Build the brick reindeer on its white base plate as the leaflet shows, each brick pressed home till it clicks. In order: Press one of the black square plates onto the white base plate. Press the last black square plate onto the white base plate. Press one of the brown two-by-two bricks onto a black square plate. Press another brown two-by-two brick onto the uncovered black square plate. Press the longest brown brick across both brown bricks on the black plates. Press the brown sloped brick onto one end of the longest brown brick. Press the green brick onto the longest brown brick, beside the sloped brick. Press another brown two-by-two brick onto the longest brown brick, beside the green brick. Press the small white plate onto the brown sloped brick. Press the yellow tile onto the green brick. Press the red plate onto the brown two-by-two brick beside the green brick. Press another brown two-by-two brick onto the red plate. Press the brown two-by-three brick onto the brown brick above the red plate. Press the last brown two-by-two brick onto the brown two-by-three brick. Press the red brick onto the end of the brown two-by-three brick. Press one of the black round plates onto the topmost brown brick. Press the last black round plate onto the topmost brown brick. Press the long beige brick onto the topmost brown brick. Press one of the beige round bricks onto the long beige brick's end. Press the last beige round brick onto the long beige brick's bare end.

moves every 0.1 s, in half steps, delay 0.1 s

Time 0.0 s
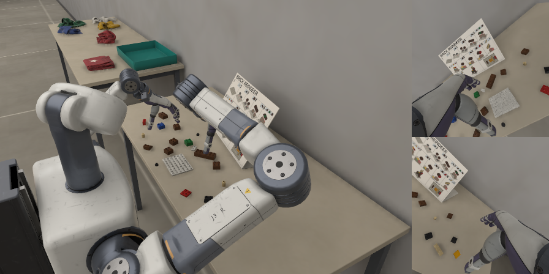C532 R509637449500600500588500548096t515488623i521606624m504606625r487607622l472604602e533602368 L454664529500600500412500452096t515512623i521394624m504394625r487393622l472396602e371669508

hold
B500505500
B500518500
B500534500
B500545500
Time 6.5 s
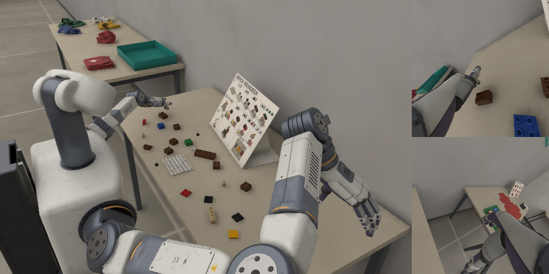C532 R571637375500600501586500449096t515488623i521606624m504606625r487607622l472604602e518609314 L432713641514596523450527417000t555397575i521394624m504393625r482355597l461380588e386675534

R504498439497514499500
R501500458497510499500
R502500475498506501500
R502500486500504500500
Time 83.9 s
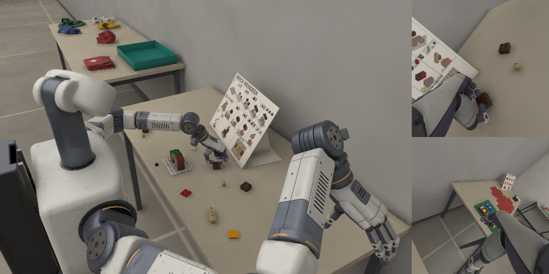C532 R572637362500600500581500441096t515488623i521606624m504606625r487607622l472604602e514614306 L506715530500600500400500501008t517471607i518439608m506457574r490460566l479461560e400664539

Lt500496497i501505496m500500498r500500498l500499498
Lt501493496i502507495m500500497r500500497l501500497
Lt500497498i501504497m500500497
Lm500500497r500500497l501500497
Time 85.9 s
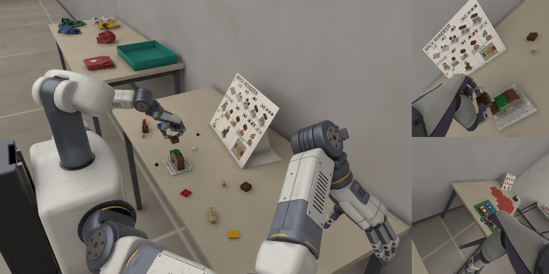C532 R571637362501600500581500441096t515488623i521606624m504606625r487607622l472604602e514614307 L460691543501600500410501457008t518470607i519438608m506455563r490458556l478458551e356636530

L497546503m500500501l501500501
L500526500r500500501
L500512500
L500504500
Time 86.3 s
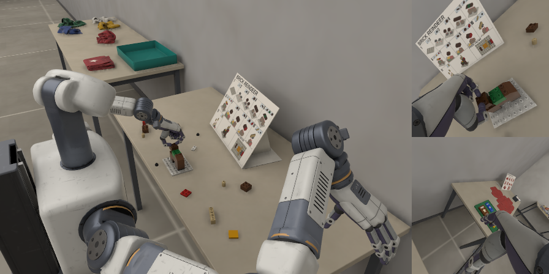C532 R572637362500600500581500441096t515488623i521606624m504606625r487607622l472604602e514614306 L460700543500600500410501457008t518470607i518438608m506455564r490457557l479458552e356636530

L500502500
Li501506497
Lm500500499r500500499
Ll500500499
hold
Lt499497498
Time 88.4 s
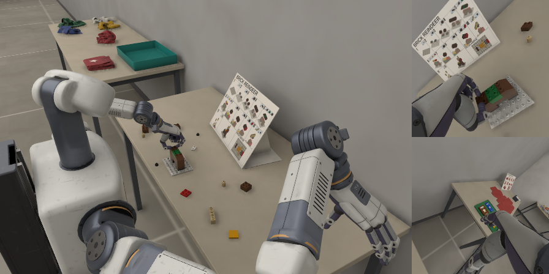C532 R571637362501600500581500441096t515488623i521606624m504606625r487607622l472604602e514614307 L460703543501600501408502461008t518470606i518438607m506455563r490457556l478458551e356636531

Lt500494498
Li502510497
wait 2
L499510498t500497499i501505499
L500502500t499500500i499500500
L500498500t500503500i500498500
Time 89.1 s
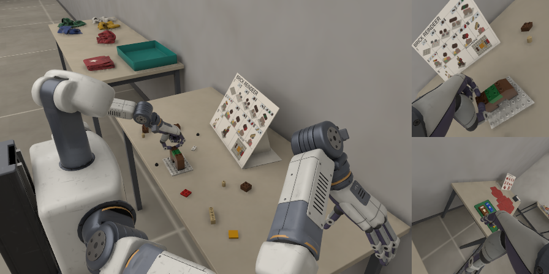C532 R571637362501600500581500441096t515488623i521606624m504606625r487607622l472604602e514614306 L460703543501600501408501461008t518469606i518437607m506455563r490457556l478458551e356636531

L500496500t499505501i499495500
L500488500t499510501i499489500m500501503r500501502l500501501
L503480501500498500500m500500506r500503503l501503503
L508466508500494500500m500500506r500502506l501502505
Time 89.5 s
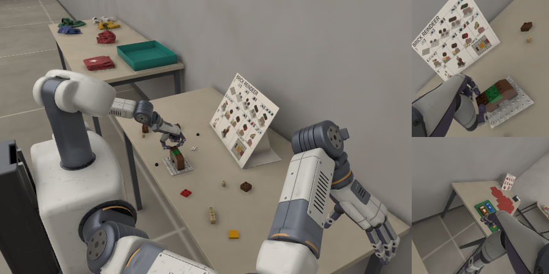C532 R572637362500600500581500441096t515488623i521606624m504606625r487607622l472604602e514614306 L460702543500600500408500461015t517475607i517433607m506455563r490458556l478458551e356636530

L516456517500486500500m500500506r500501504
L527468532500472500500m500501505r500500503l500500502
L536488541500458500500m500501504r500500502l500500503
L538504547500450500500m500500503r500500502
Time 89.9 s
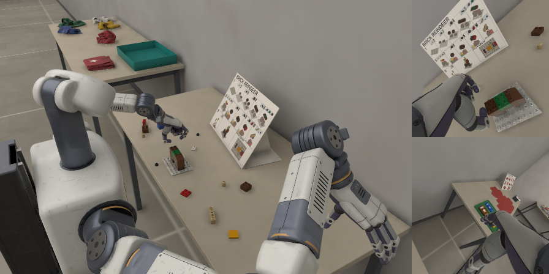C532 R572637362501600500581500441096t515488623i521606624m504606625r487607622l472604602e514614307 L463695546500600500413500452023t517480607i517426607m506456571r490460562l479461556e358638532

L538510547500448500500r500500502l500500503
L538518547500448500500r500500502e565542524
L540524546501448502500r500500502e573538522
L543536547503450501500e578540518
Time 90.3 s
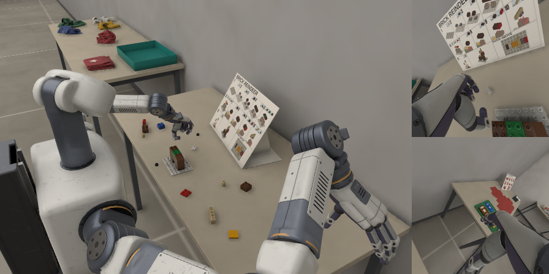C532 R572637362500600500581500441096t515488623i521606624m504606625r487607622l472604602e514614307 L470697555500600499435500424023t517480607i517426607m506456574r490460564l478461559e370647537

L543548547503454501500e577548512
L532564538500468500500e557540505
L520570526500484500500e535532500
L508560514
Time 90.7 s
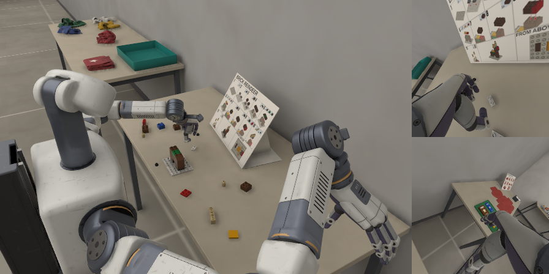C532 R572637362500600500581500441096t515488623i521606624m504606625r487607622l472604602e514614307 L479706565500600500462500407023t517480607i517426607m506456574r490460566l478461559e385655540

L503544503
L500526500
L500514500
L500506500
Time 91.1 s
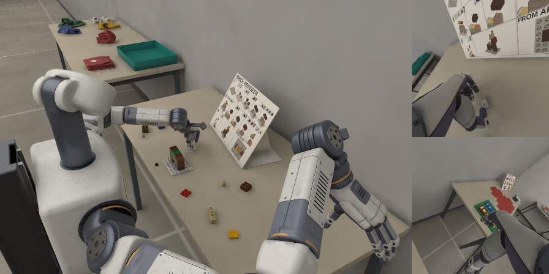C532 R572637362500600500581500441096t515488623i521606624m504606625r487607622l472604602e514614306 L480716566500600500464500407023t517480607i517426607m506456574r490460566l478461559e387659539

L500504500
hold
hold
hold
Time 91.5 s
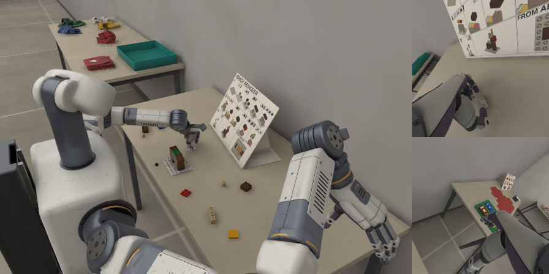C532 R572637362500600500581500441096t515488623i521606624m504606625r487607622l472604602e514614306 L480717567500600500464500407023t517480607i517426607m506456574r490460566l478461559e387659539

L500510500t500494500i500504501
L500520500
L500520500i500505500
Li501505500
Lt501499500i501505500
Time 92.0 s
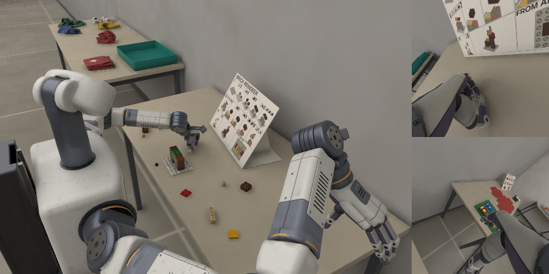C532 R572637362500600500581500441096t515488623i521606624m504606625r487607622l472604602e514614306 L480719566500600500464500407017t516475606i517430608m506456574r490460566l478461559e388660539

Lt500504500i500505500
Li500505500
Lt500501500i500501499
Lt501496500i501504498m500500498r500500499l501500499
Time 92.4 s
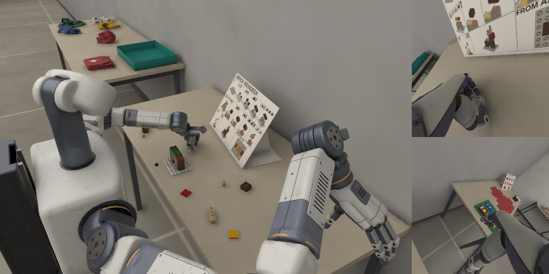C532 R572637362500600500581500441096t515488623i521606624m504606625r487607622l472604602e514614306 L480719567500600500464500407015t516476605i517435608m506456574r490460566l478461559e388660539

Lt501492499i501506497m500500497r500500497l501500497
Lt501492498i501508496m500500497
Lt501492498i502510495m500500497r500500497
Li502511495m500500497r500500497l500500498
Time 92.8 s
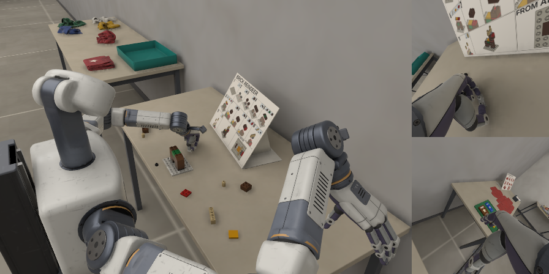C532 R572637362501600500581500441096t515488623i521606624m504606625r487607622l472604602e514614306 L480719566500600500464500407013t517474606i517435608m506456571r490460563l479461557e388660539

L500496500m500500497l500500498
L500484500m500500497r500500497l500499498
L499458498
L496434491500502500500m500500497r500499497l500499498
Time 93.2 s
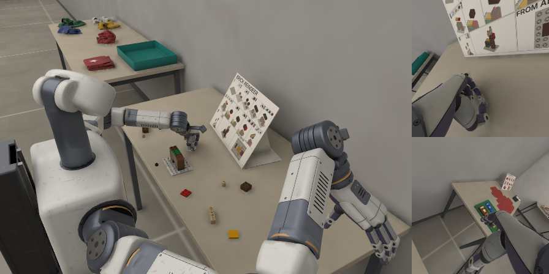C532 R572637362500600500581500441096t515488623i521606624m504606625r487607622l472604602e514614306 L480718566500600500464500407012t518473607i517435608m506456568r491460560l479460554e387660539

L488416468500518500500
L479412442499536498500t499492497m500500497l500499498
L470428423499550498500r499499499l500499498
L467456416497556499500
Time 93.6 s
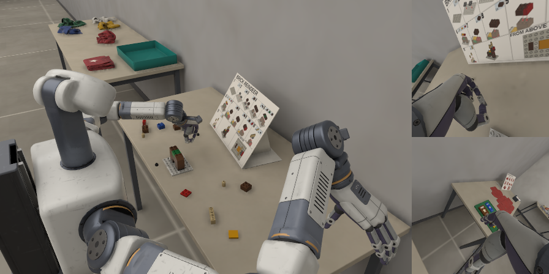C532 R572637362500600500581500441096t515488623i521606624m504606625r487607622l472604602e514614306 L478702560501600500453500412012t518473607i517435608m506456565r491459557l478459552e381653539

L467476412497560499500m500499499r499499499
L467486412497560497500
L470496417495554498500
L471504425496546500500t499492496r500498499
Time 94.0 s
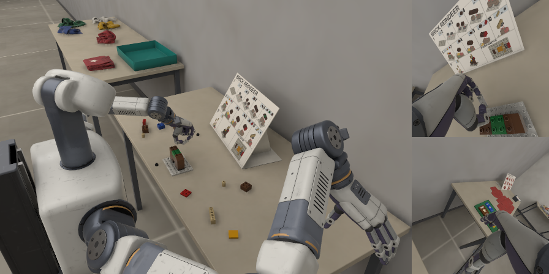C532 R572637362500600500581500441096t515488623i521606624m504606625r487607622l472604602e514614306 L471695542501600499422501438013t518473607i517435608m506455563r490458556l478458551e368645536

L480516445497528499500
L486524464497514499500
L495522483
L498514495
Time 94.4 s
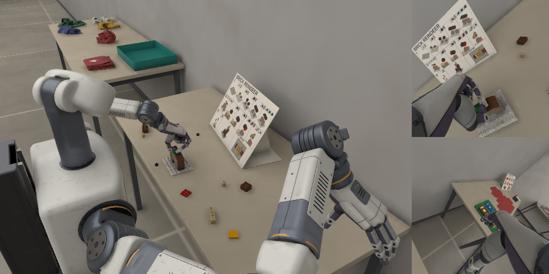C532 R572637362500600500581500441096t515488623i521606624m504606625r487607622l472604602e514614306 L466698530502600497410500457013t517473607i517435608m506455563r490457556l478458551e361640534

L500506500
hold
hold
hold
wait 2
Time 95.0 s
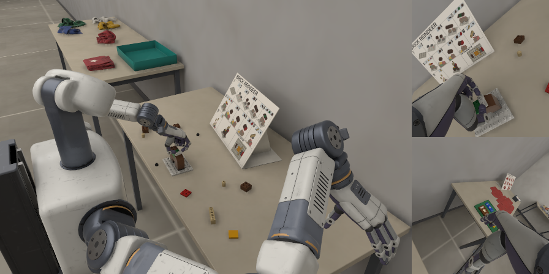C532 R572637362500600500581500441096t515488623i521606624m504606625r487607622l472604602e514614306 L466700530502600496410500457013t517473607i517435608m506455563r490457556l478458551e361640534

hold
L501500502499510512500
L502502504497520519500
L503502501498516514500
hold
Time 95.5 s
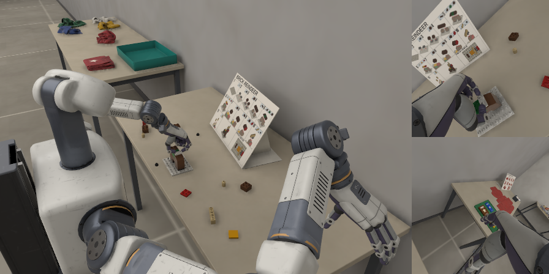C532 R572637362500600500581500441096t515488623i521606624m504606625r487607622l472604602e514614306 L466700530493600496407492465013t517473607i517435608m506455563r490457556l478458551e364642535

L499502498
L500504500
L500510500
L500514500
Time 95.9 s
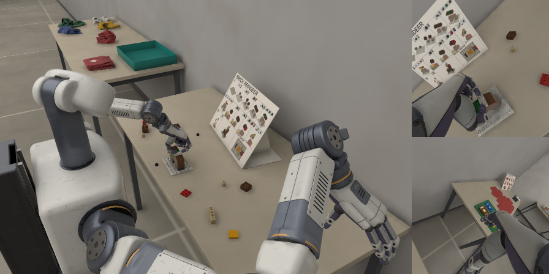C532 R572637362501600500581500441096t515488623i521606624m504606625r487607622l472604602e514614306 L466700530492600496406491466013t517473607i517435608m506455563r490457556l478458551e365643535

L498516501
L498516501
L498516501
hold
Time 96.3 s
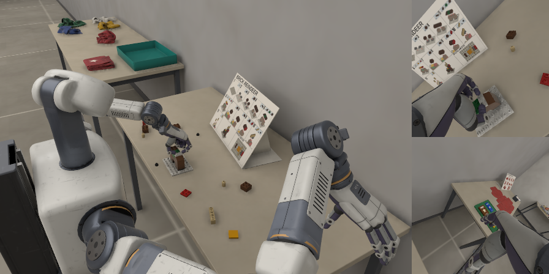C532 R571637362501600500581500441096t515488623i521606624m504606625r487607622l472604602e514613306 L466701530493600496406492466013t517473606i517435608m506455563r490457556l478458551e365643535

hold
L500508500t499496498i501505498
L500500500t500500501i500501500
L500498500t500502500i500498500
L500494500t500505500i500496500
L500486500500502500500t499509500i499491500m500501503r500501502l500501501
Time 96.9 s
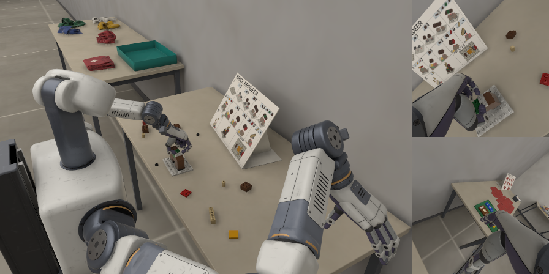C532 R572637362500600500581500441096t515488623i521606624m504606625r487607622l472604602e514614306 L466701530492600495406491466013t517473607i517434608m506455563r490457556l478458551e365643535

L502476495t499506500m500501506r500504504l501503503
L516476473500502500500t499503500r500501505l501502505
L533480442500504500500m500500506r500501503
L552494409501508497500i500500499m500500506r500499505e569538522
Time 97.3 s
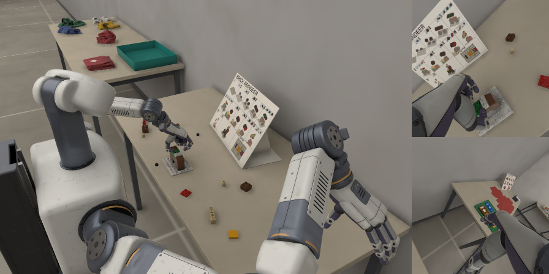C532 R572637362501600500581500441096t515488623i521606624m504606625r487607622l472604602e514614306 L467697528492600495406491467025t516481606i516426608m506456568r490460559l479461554e366644535

L561508392501512497500l500499503
L567516380503516497500
L566520379501516497500r500500502l500500502
L565522379500516496500l500500501
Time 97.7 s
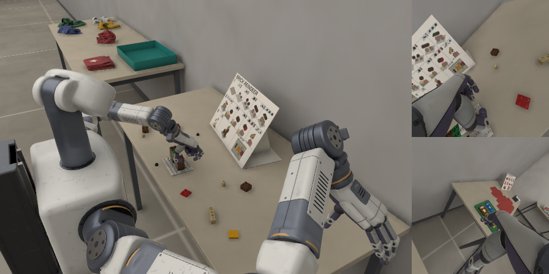C532 R572637362501600500581500441096t515488623i521606624m504606625r487607622l472604602e514613306 L479698507494600497404493475024t516481606i516426607m506456574r490459564l478460557e384654540

L564522382500514496500r500501501l500500501e628556487
L565524379503514497500r500501501l500500501
L567522380503514497500
L565524381500514496500
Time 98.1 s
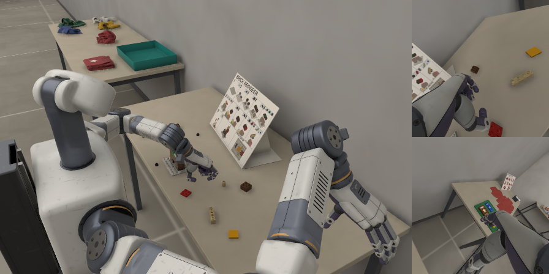C532 R572637362501600500581500441096t515488623i521606624m504606625r487607622l472604602e514614307 L492703482496600499401496485024t516481606i516426607m506456574r490459565l478460559e411666537

L565526381500516496500l501501501
L564528382500514496500e610536432
L563528385500512496500e603528426
L557528396500510496500
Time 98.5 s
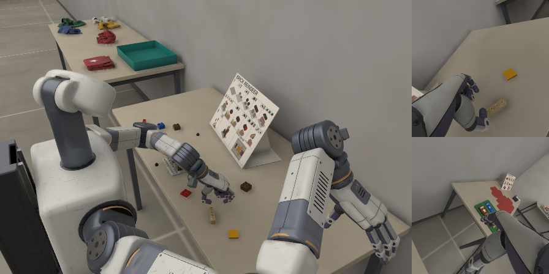C532 R572637362500600500581500441096t515488623i521606624m504606625r487607622l472604602e514614307 L506708458498600500400498495024t516481606i516426607m506456574r490460566l479461560e436676525

L548526415501508497500
L534526439
L522524460
L509518481
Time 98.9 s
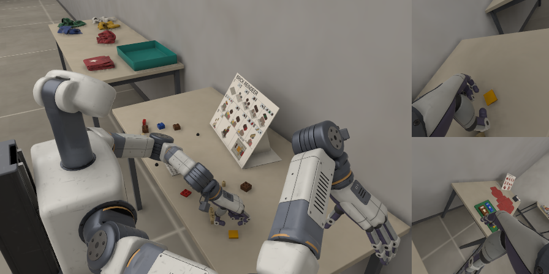C532 R572637362500600500581500441096t515488623i521606624m504606625r487607622l472604602e514614307 L516714439499600501400499501024t516481606i516426607m506456574r490460566l479461560e451681511

L504512494
L502508499
L500504500
hold
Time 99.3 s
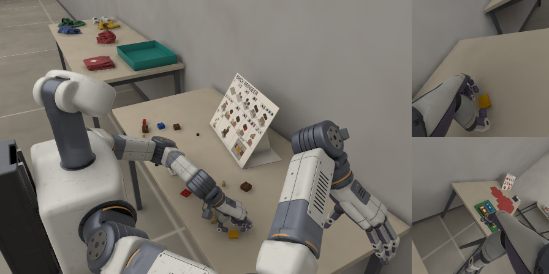C532 R572637362500600500581500441096t515488623i521606624m504606625r487607622l472604602e514614307 L518716437500600500400500501024t516481606i516426607m506456574r490460566l479461560e452682509

hold
hold
L500512500t501496500i501505501
L499522498
L497520499t501496500
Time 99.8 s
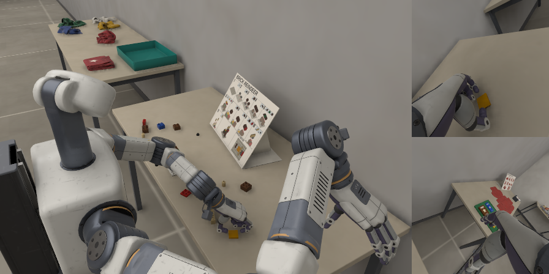C532 R572637362500600500581500441096t515488623i521606624m504606625r487607622l472604602e514614307 L518718437500600500400500501022t516479606i517428608m506456574r490460566l479461560e451683509

L500508500i500505500
Lt500497500i500505500
Li500506500
Lt500501500i500502499
Lt500498499i501504498m500500499r500500499l500500498
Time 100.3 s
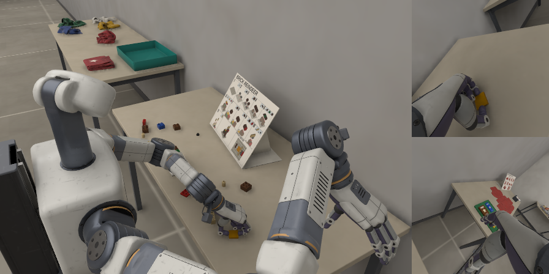C532 R572637362500600500581500441096t515488623i521606624m504606625r487607622l472604602e514614307 L518720437500600500400500501016t517476607i517434609m506456574r490460566l479461560e451684508

Lm500500497r500500497
Lt501495498i501504498l500500497
Lt500495498i501506498m500500497r500500497
Lt500495498m500500497r500500497l501499498
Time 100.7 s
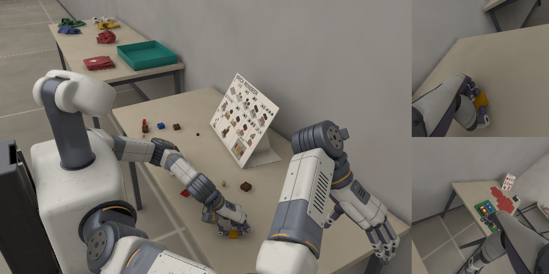C532 R572637362500600500581500441096t515488623i521606624m504606625r487607622l472604602e514614307 L517720437500600500400500501015t517476607i518434608m506456571r490460564l479461558e451684508

L500500500t500495498i501508497m500500497l501499498
L499494503
L496484506t500493497i501509496m500500497r500499498l500500498
L488470523500498500500e491480524
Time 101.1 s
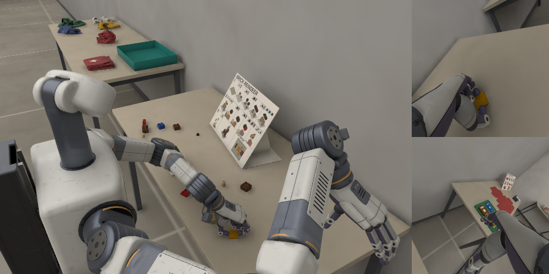C532 R572637362500600500581500441096t515488623i521606624m504606625r487607622l472604602e514614307 L517719437500600500400500501015t518475607i517433608m506456568r490460561l479460555e451684508

L476462545500496500500t500492497i502510496m500500497r500499497l500500498
L460458577500492500500
L445460599498488501500m500499498r500499498l500499498
L438462613498484501500e408468578
